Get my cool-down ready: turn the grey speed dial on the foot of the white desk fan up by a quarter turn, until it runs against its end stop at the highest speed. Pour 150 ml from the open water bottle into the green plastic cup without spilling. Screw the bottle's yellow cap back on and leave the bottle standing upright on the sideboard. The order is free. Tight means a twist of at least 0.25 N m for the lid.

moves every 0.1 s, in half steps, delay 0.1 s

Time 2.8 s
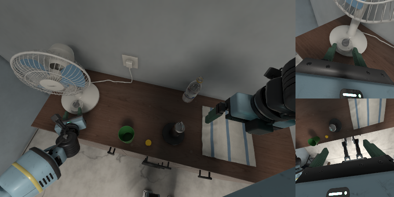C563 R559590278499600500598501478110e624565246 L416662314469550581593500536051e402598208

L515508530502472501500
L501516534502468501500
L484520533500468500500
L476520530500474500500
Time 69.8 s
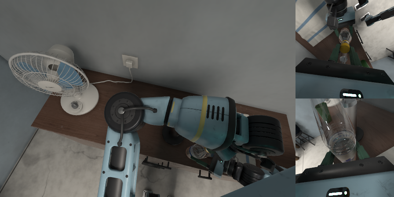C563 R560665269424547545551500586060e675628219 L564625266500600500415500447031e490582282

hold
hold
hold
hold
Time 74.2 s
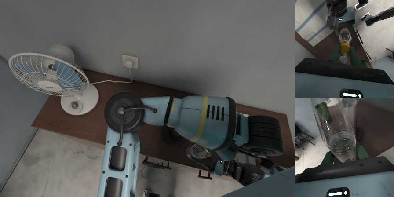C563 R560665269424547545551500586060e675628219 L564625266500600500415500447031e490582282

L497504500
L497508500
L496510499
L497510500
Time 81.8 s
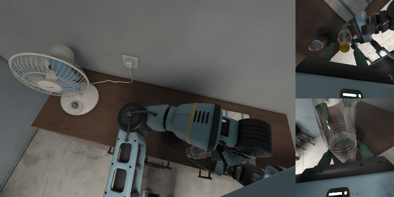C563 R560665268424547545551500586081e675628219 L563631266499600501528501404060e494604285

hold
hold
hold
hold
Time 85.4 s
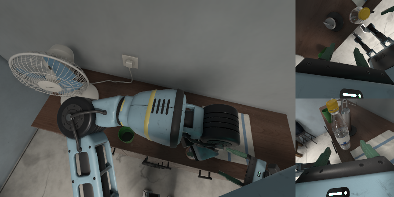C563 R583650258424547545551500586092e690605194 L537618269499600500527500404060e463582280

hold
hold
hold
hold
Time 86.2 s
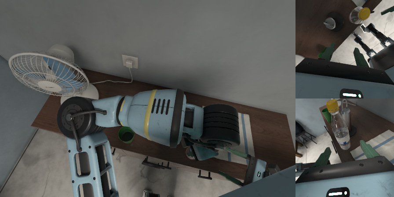C563 R583650258424547545551500586092e690605194 L537618269499600500527500404060e463582280

hold
hold
hold
hold
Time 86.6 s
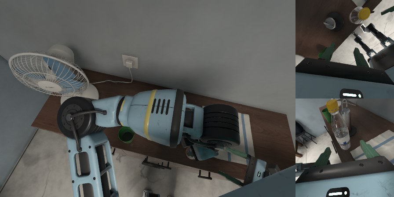C563 R583650258424547545551500586092e690605194 L537618269499600500527500404060e463582280

hold
hold
hold
hold
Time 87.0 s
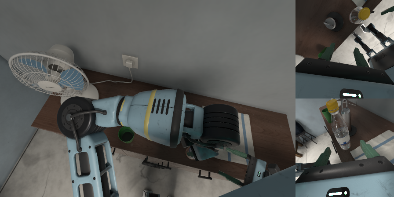C563 R583650258424547545551500586092e690605194 L537618269499600500527500404060e463582280

done
